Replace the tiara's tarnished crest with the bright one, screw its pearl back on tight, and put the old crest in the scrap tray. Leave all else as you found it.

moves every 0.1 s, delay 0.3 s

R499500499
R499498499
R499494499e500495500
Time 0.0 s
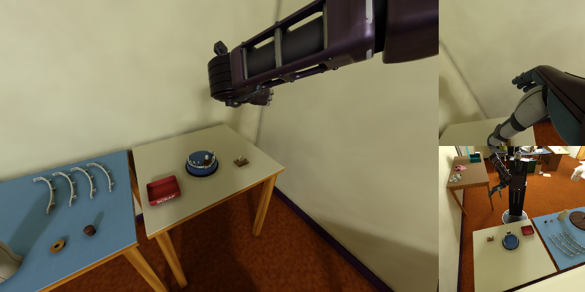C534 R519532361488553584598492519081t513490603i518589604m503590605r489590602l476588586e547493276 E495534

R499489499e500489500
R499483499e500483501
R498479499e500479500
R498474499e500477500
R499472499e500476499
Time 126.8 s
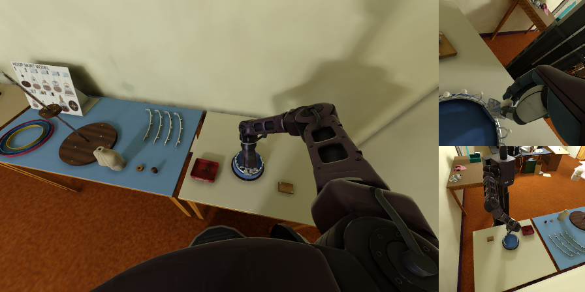C556 R533660325500600500500500400008t513529604i520549605m506549605r492534548l482534543e561572313 E490556

R499499499501561501500
R499499498501561500500
R499499498500561500500e531487479
R498499499500561500500
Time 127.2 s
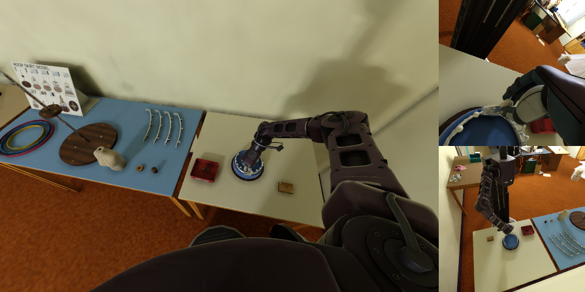C556 R533661326501600500427500431008t513529604i520549605m506549605r491535547l482535543e576571306 E490556

R497499499500560501500
R496498499501561502500e495477510
R497498500501561501500e494489508
R499499500500559499500t501516495i499496499r500501499e500508498
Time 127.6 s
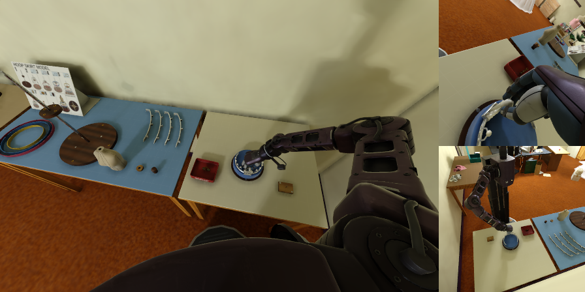C556 R533660326501600500400501496008t513529604i520549605m506549605r491535547l482535543e588566298 E490556

R499499499500553498500e506524488
R499499499500548499500e506531485
R499500499500543500500t503516494e502532487
R499500500500540500500
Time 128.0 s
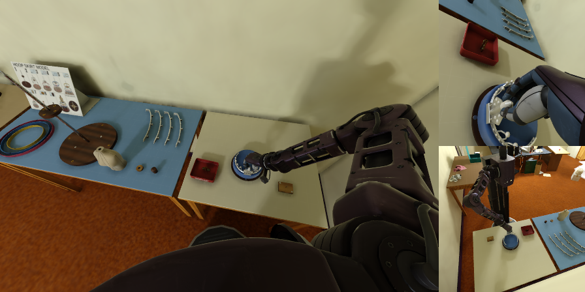C556 R533660326499600500429499571008t512527604i519547605m506548605r491535547l482535543e587562300 E490556

R499500500500539499500
R499500500500538499500t505514495i499494498m499492496
R499500500500535500500e479512512
R497501498500534500500e464491531
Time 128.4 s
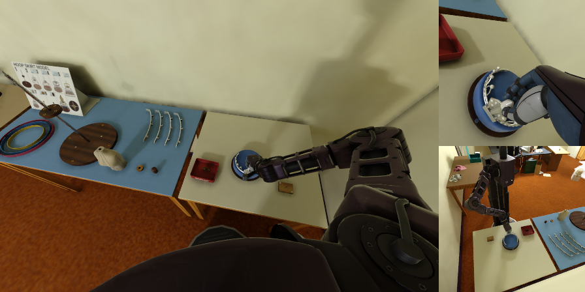C556 R533660326499600500491500600007t510529604i520548605m506550606r491536547l482535543e588574296 E490556

R498500499500535500500e445471547
R499499500500535499500e441467544
R500499501500531498500t507511496i498492497m500490495e455478528
R500499500500524498500e472489514
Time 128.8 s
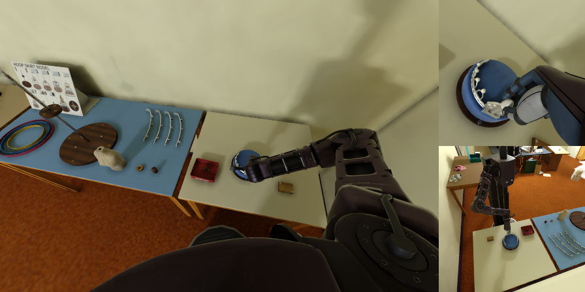C556 R533661325499600500540501592007t510530603i520549606m505550606r491536547l482535543e579577302 E490556

hold
R500499500500505500500t508513496i499494498m499491496
hold
R500499499500500500500
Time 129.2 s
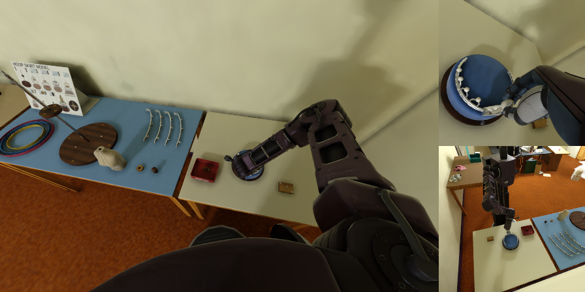C556 R533661325500600500573500568007t509530603i520548605m506550605r491536547l482535543e562569314 E490556

Rt508513496i498495498m499492497
Rt504506499i499498499m500496499
Rt500499500i500501500m500501500
Rt500497500i500503500m501503500
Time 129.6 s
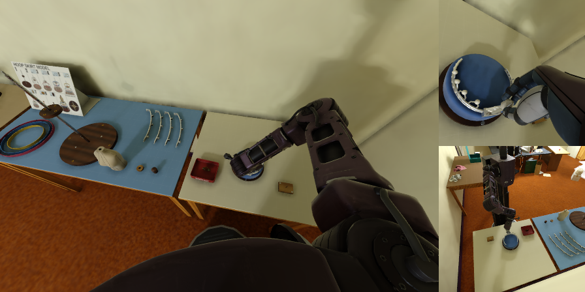C556 R533661326500600500576500565007t509530604i521547605m505550605r491536547l482535543e561569314 E490556

Rt500496500i500505500m500505500
Rt502490500i501511500m500509500r500499502l500499502
Rt503491501i500510500r500498505l500499504
Rt503494500i499507500r500499504
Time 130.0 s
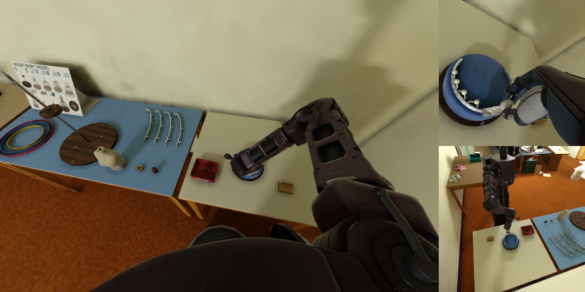C556 R533661326500600500576500566011t508527604i521550605m505552606r491536547l482535543e561568314 E490556

Rt502498500i499502500
Ri499500500r500500502l501499503
hold
R499496499e499495502
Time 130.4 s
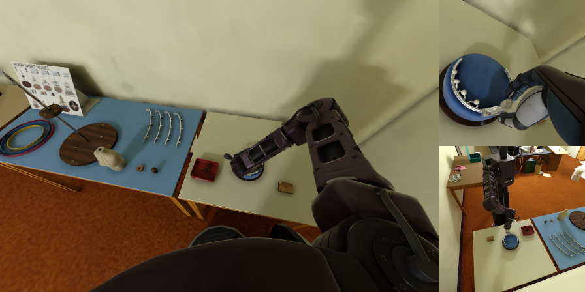C556 R533661326500600500576500565029t512519604i520560605m505560606r491534551l482534546e561568314 E490556

R499490499r500500502l500500502e500489503
R500482499e500482504
R503476499501499500500r500500502e503477503
R508477498503494501500e511477500
R512482497506488503500r500500501e519483495
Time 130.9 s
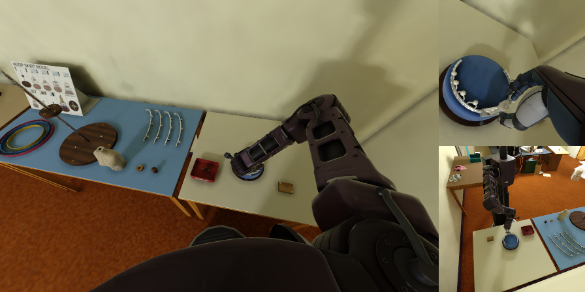C556 R533659325500600500575500566029t512519604i520560605m505560606r492534553l482533549e560566315 E490556

R515487496508484504500e532491488
R518489495509482504500e542499480
R519490495509482504500e552504471
R519490494509482504500e553505465
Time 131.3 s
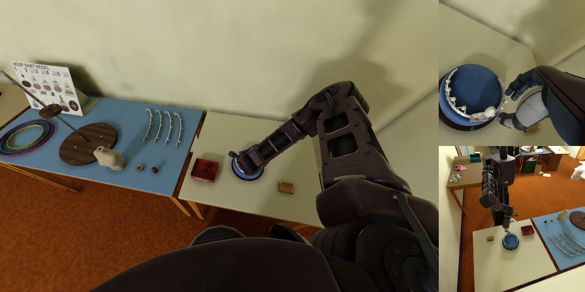C556 R537650325497600505568498573029t512519604i520560605m505560606r492534555l482533550e564558315 E490556

R519489495510482505500e555503457
R519489496510482505500e551502452
R519489496510482504500e547499449
R519490496510482504500e541498447
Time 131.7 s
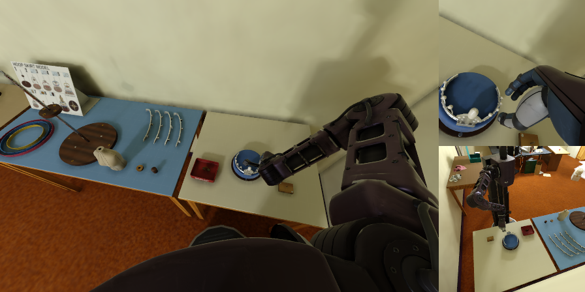C556 R544646324489598515549492587029t512519604i520560605m505560606r492534555l482533550e582558305 E490556

R518489496510482504500e537495445
R519489496509482505500e530496444
R517491496508483504500e523497449
R515492497507486503500e516497458
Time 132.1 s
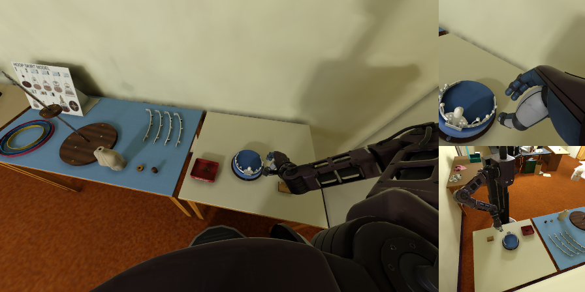C556 R551642323479595524528483594029t512519604i520560605m505560606r492534555l482533550e600559286 E490556

R509495498505491502500e509499474
hold
hold
R499499501500500500500
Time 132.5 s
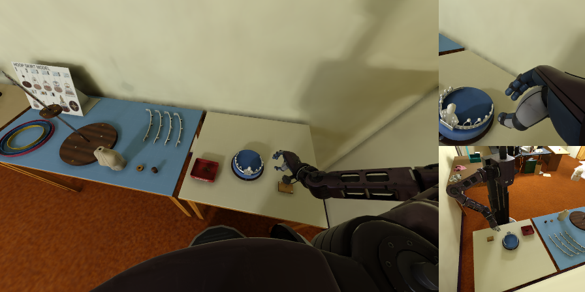C556 R557639322469591528509473596029t512519604i520560605m505560606r492534555l482533550e609557267 E490556

hold
hold
R499500500
hold
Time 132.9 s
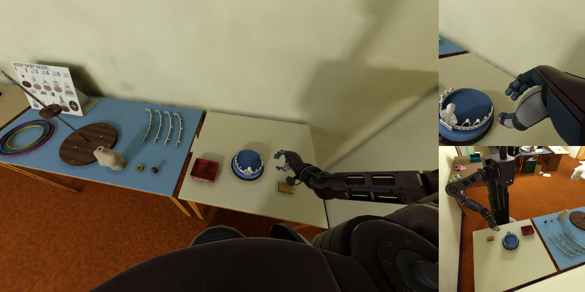C556 R558638322468590528507473596029t512519604i520560605m505560606r492534555l482533550e611557264 E490556

hold
hold
hold
hold
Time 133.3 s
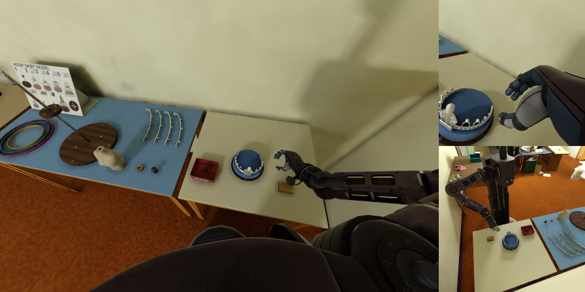C556 R558638322468590528507473596029t512519604i520560605m505560606r492534555l482533550e610557264 E490556

hold
hold
hold
hold
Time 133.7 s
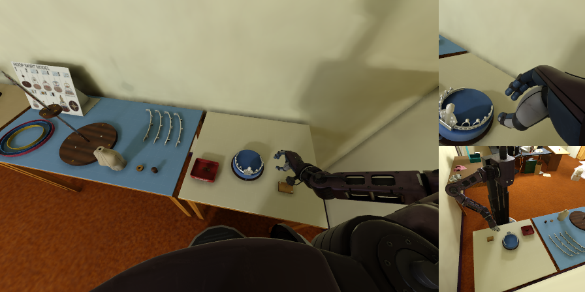C556 R558638322468590528507473596029t512519604i520560605m505560606r492534555l482533550e610557264 E490556

done
